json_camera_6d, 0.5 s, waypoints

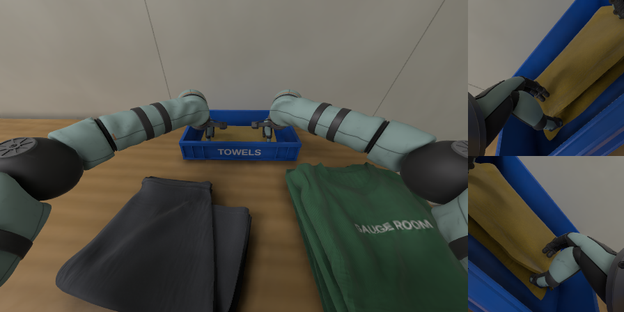R 124 -63 595, 0 72 69, 2 -69 72, 47, tips 13 10 104, 18 69 106, 4 69 105. L -90 -63 594, 0 72 69, -2 69 -72, 47, tips 13 -10 105, 18 -69 105, 3 -69 105. Base. Head 0 18. Camera 373, 0 -77 -64
{"right": {"position": [0.124, -0.063, 0.595], "rotation": [-1.000, -0.010, 0.013, 0.016, -0.690, 0.723], "gripper": 0.047, "thumb": [0.013, 0.010, 0.104], "index": [0.018, 0.069, 0.106], "middle": [0.004, 0.069, 0.105]}, "left": {"position": [-0.090, -0.063, 0.594], "rotation": [1.000, 0.012, -0.018, -0.022, 0.692, -0.722], "gripper": 0.047, "thumb": [0.013, -0.010, 0.105], "index": [0.018, -0.069, 0.105], "middle": [0.003, -0.069, 0.105]}, "base": [0.000, 0.000, 0.000], "head": [0.002, 0.315]}

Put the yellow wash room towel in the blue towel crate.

{"right": {"position": [0.138, -0.161, 0.465], "rotation": [-1.000, -0.018, 0.014, 0.023, -0.775, 0.631], "gripper": 0.046, "thumb": [0.012, 0.009, 0.104], "index": [0.018, 0.069, 0.105], "middle": [0.004, 0.069, 0.105]}, "left": {"position": [-0.105, -0.165, 0.469], "rotation": [1.000, 0.012, -0.014, -0.018, 0.773, -0.634], "gripper": 0.047, "thumb": [0.013, -0.010, 0.105], "index": [0.018, -0.069, 0.105], "middle": [0.003, -0.069, 0.105]}, "base": [0.000, 0.000, 0.000], "head": [0.003, 0.315]}
